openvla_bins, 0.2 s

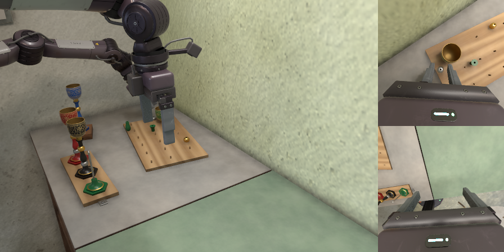R -64 1 717, 6 91 41, 43 35 -83, 110. L -148 -88 1437, 56 79 25, -20 42 -88, 32. Base. Camera 1406, -6 -91 -42

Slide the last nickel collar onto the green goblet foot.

128 128 128 128 128 128 255 130 142 133 128 128 128 74 128 128 128
